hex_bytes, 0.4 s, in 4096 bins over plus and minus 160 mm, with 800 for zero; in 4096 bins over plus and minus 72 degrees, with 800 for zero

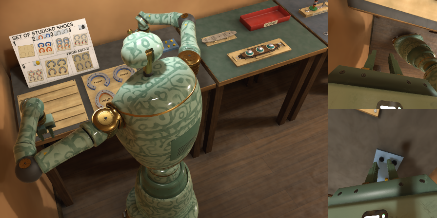R -132 1251 1542, 0 100 0, -80 -1 61, 26. L -546 1178 826, 1 100 0, 92 -1 38, 35. Base. Camera 1303, -1 77 64, 100 1 0

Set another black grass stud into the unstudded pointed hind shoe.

8107E99238008007F9C3C800800800800800800AF2800800800
